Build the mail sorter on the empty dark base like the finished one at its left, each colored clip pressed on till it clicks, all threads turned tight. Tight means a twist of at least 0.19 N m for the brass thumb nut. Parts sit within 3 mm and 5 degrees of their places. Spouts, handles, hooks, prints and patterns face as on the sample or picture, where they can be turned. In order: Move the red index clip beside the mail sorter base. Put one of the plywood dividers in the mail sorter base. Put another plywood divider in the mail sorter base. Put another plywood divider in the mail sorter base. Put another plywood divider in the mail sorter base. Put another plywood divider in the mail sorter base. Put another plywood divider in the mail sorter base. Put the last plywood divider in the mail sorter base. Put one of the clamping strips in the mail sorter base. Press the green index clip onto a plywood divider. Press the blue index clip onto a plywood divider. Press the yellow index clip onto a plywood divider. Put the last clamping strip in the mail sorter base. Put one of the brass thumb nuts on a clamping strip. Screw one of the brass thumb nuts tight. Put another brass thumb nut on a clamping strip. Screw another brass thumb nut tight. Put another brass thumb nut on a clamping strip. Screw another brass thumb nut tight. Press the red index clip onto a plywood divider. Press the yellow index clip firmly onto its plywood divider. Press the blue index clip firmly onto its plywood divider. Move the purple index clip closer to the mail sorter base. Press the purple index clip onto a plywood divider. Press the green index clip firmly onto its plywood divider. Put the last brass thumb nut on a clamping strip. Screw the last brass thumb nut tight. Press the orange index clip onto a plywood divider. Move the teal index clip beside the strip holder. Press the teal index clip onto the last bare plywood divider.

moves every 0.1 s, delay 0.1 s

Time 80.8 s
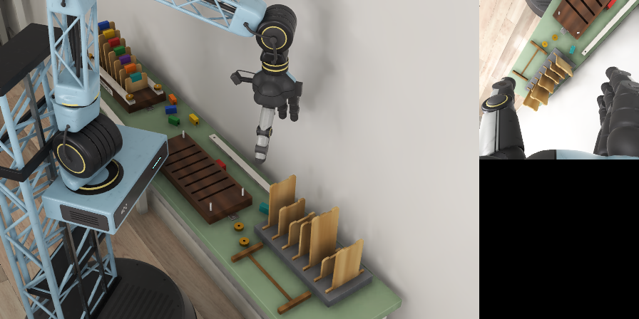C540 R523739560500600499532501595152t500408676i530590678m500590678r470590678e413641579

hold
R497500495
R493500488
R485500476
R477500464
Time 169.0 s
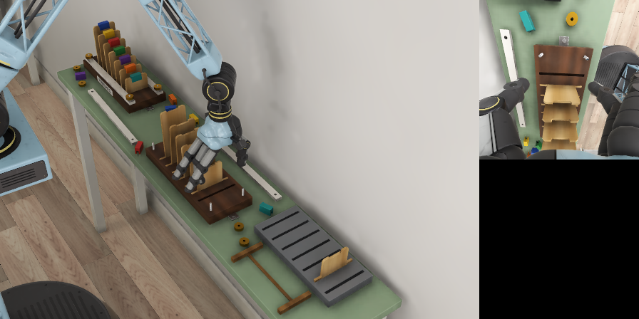C540 R495793585500600498419499442106t500434676i530623659m500565678r470624657e426633591

R543500458t500503500m500495500e524516473
R542499458501500499500t500503500i500499501m500493500r500498501e523517475
R542499459t500498500i500501500m500499500r500500499e523518477
R542499459t500501500r500501500
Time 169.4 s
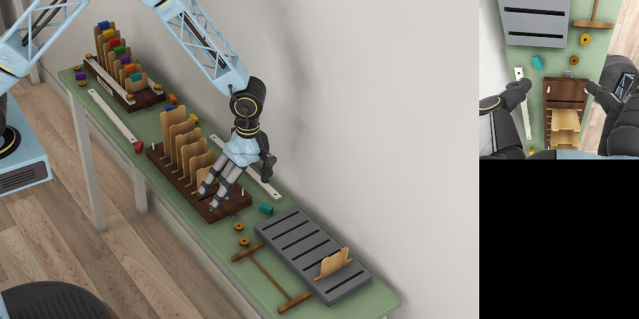C540 R512792568500600499419499442096t500438676i530624657m500558678r470623658e436640580

R542500458m500502500
R542500458
R542499459
R542499459
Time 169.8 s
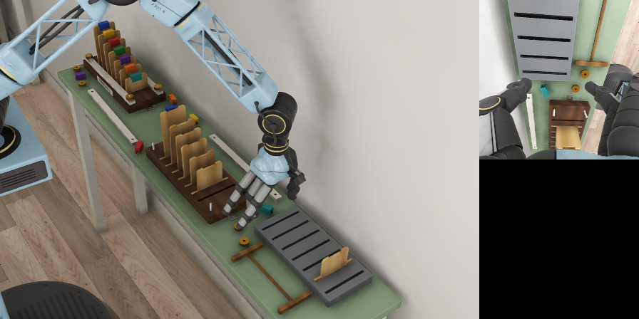C540 R528792553500600499419499442097t500438676i530623658m500559678r470625656e443647574

R542499459501501499500i500502498
R542499459
R542499458e521534470
R541500460e520536470
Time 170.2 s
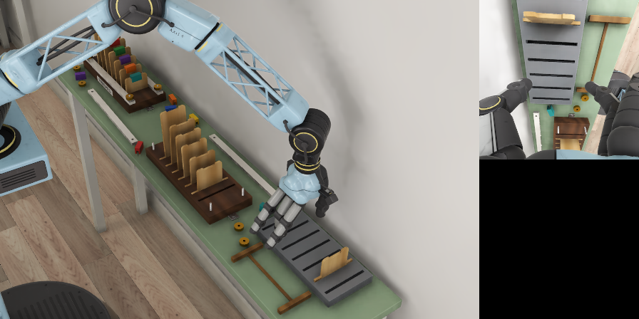C540 R547792533500600500418500443097t500439676i530623659m500559678r470625657e454663561

R537500464
R531500470
R520503481
R509507490
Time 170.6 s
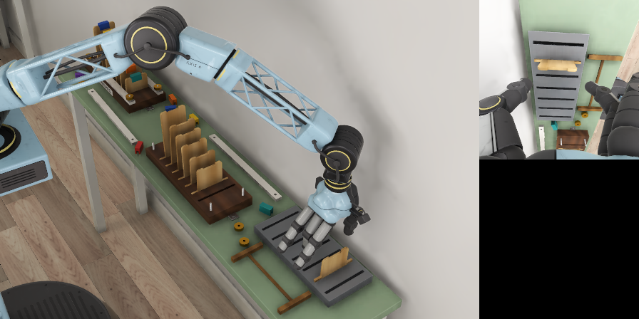C540 R561792519500600500418500443097t500439676i530623659m500559678r470625657e461677552

R503506498
hold
hold
hold
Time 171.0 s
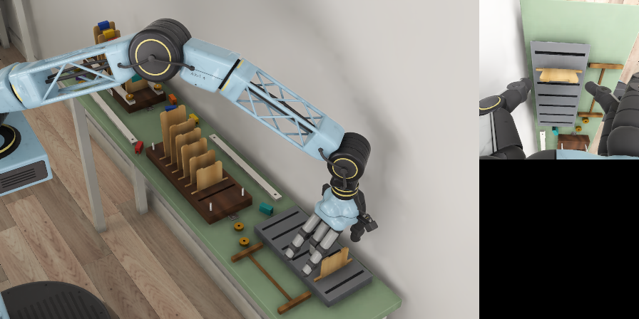C540 R562794518500600500418500443097t500439676i530623659m500559678r470625657e461679551

hold
hold
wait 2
R499508500
R499516500t500502500i500502498m500498500
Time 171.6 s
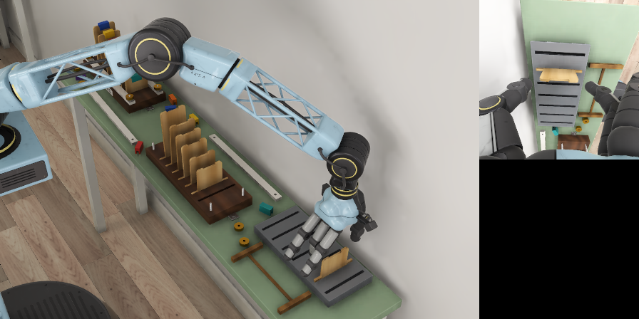C540 R562794518501600500418500443097t500439676i530623659m500559678r470625657e461678551

R498522500t500505500m500495500
R499519500500499500500t500509500m500491500
R499512500t500511500m500489500
Rt500509500m500489495
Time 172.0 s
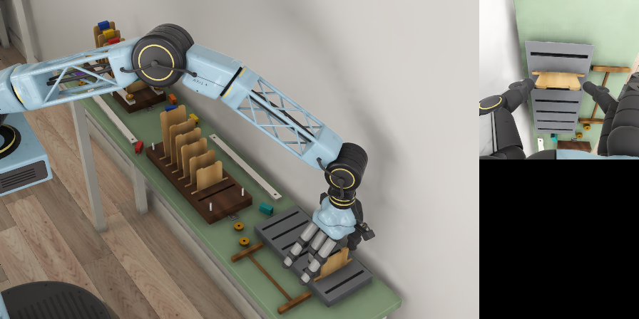C540 R562802518500600500418500442082t500445676i530622660m500551678r470625657e463683551

Rt500500501m500491493
Rt500505500i500501499m500490500r500497503
Rt500515499i500498502m500481501r500493506
Rt500523497i500494505m500474499r500493506
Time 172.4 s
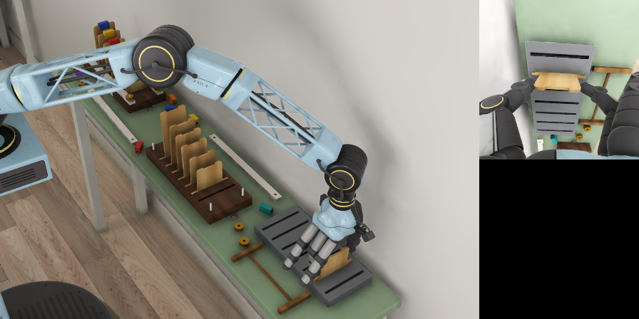C540 R562802518500600500418500442078t500446676i530621661m500547677r470622659e463683551

R500499500t500521497i500492506m500473496r500492506
R500493500t500523496i500491506m500468494r500492506
R499485501i500494505r500492506
R493480507t500522497i500498501r500492505
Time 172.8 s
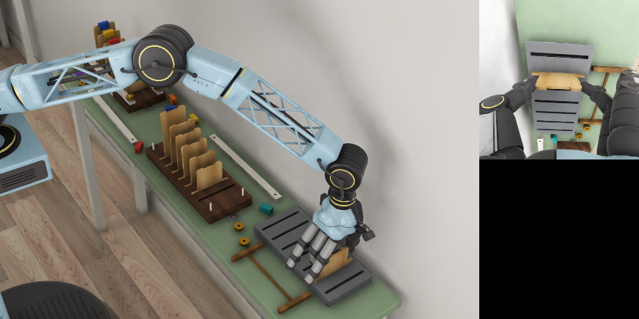C540 R562799518500600500418500442076t500449676i530608671m500548678r470613666e462681551

R486481514i500501499r500492505
R476485524i500499501r500492505
R467489532i500495503r500492505
R460491538i500495503r500492504
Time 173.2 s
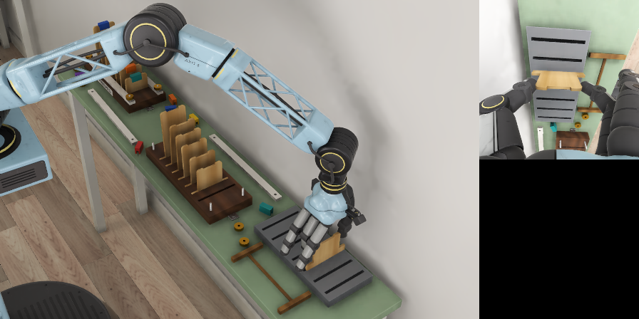C540 R555794525501600500418501442076t500449676i530608670m500548678r470605671e459672555

R459491540i500498501
R459491540i500498501r500496502e475463522
R459491540i500498501r500496502e475465520
R459491540
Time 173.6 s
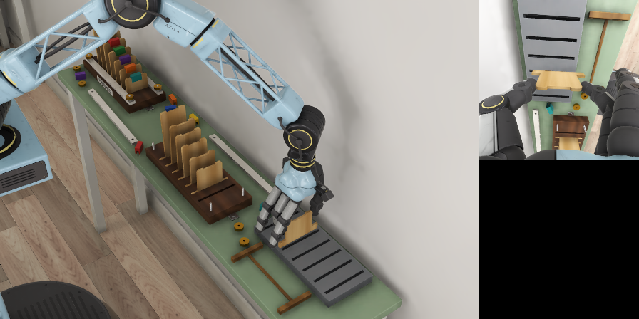C540 R536790543501600500419501442076t500449676i530603673m500548678r470597675e446651567

R460491540
R460491540i500498501
R459491539
R459491540
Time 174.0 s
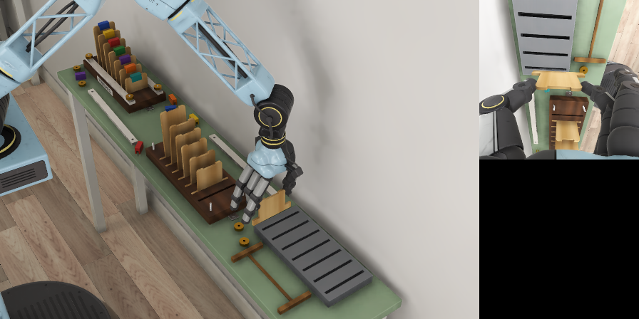C540 R522787557501600500419501442076t500449676i530602674m500548678r470595676e438642575

R459492540i500498501
R460495539e474480516
R460499538
R460508536
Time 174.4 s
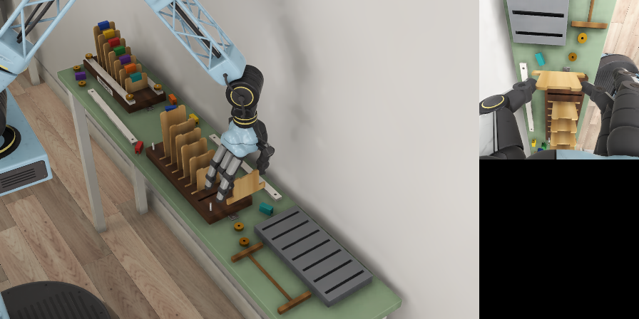C540 R503784575501600500419501442076t500449676i530600675m500548678r470595676e424631584

R461516534
R465520529
R471518523
R481515514
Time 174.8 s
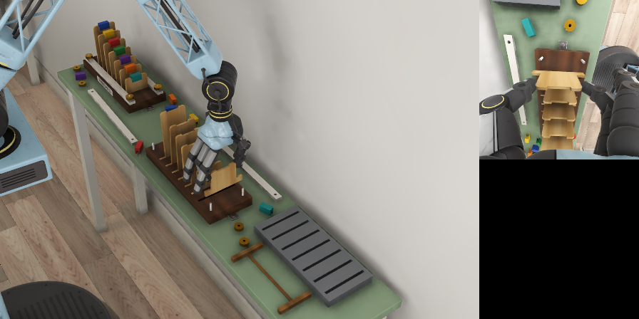C540 R490791587501600500419501442076t500449676i530600675m500548678r470595676e421629590

R491512506
R498507501
hold
hold
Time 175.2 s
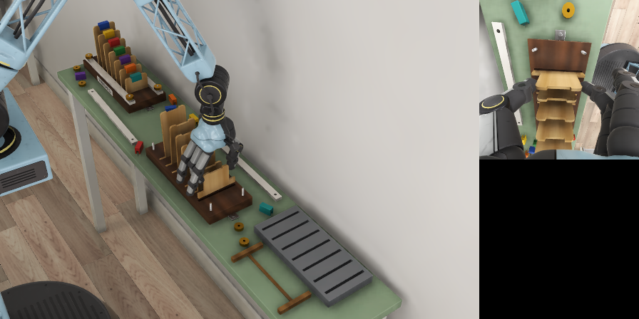C540 R487795589501600500419501442076t500449676i530600675m500548678r470595676e421630592

R502503501500500501500
R503506502499500502500
R502506502
R501504501
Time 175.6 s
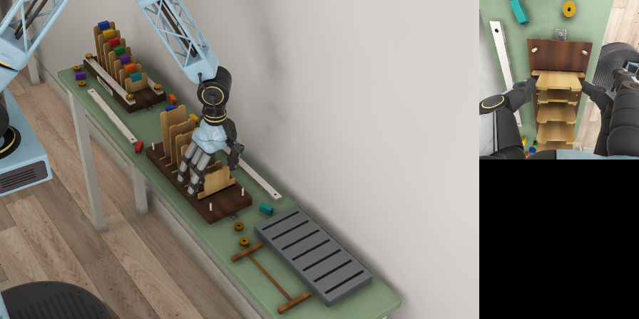C540 R487797590499600499419498442076t500449676i530600675m500548678r470595676e423632593

R500506499
R500510499
R500513500
R499512500
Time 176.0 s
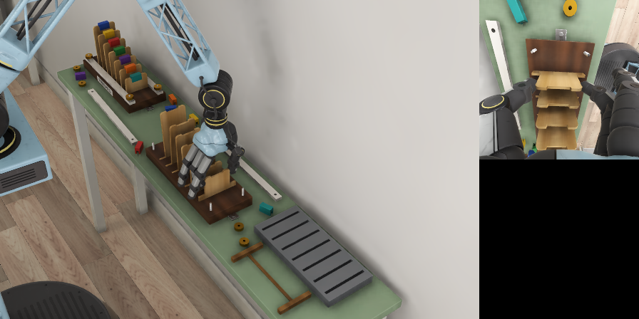C540 R487800590499600499419498442076t500449676i530600675m500548678r470595676e425634594

R500508500
R500503500
hold
hold
Rt500516498i500499500m500475496
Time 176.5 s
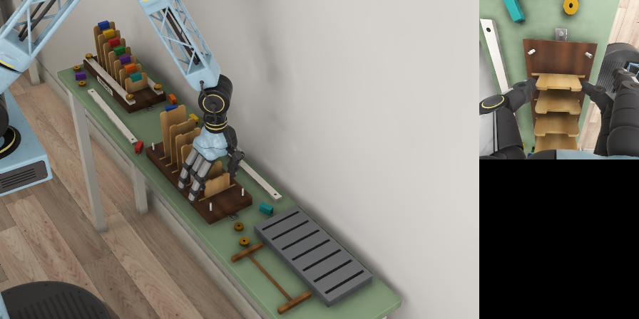C540 R487802590499600499419499442077t500448676i530598675m500549678r470595676e427635594

Rt500505500m500491500
Rt500499500i500501500m500500501
Ri500501500m500501500
Rt500499500
Rm500500499
Rt500497500m500502500
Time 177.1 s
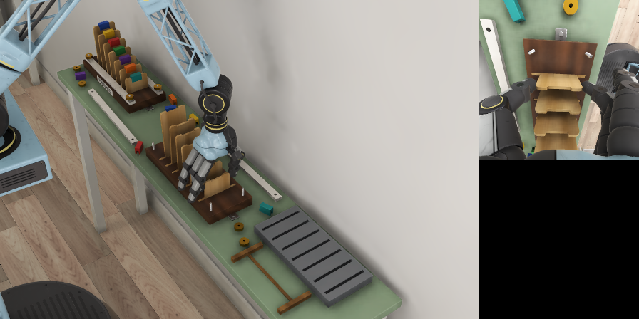C540 R487802590499600499419499442081t500447676i530600675m500551678r470595676e427635594

Rt500493500i500508495m500506500r500510495
Rt500490500i500513492m500510500r500517491
Rt500490500i500514491m500510500r500521487
Rt500493500i500514490r500519487
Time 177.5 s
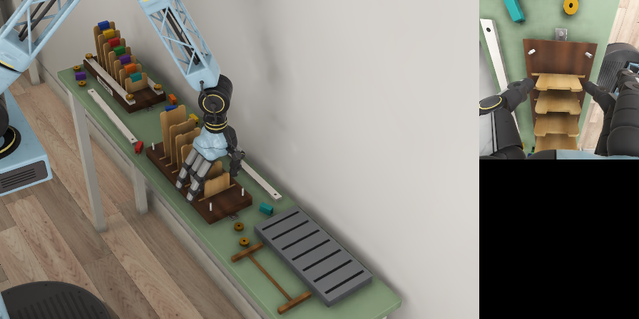C540 R487802590499600499419499442097t500439676i530611668m500559678r470610669e427635594

Rt500497500i500512491m500503500
R500499500t500497500i500510492m500504500r500509493
R500493501i500506494e495496498
R498487502i500503497e491492498
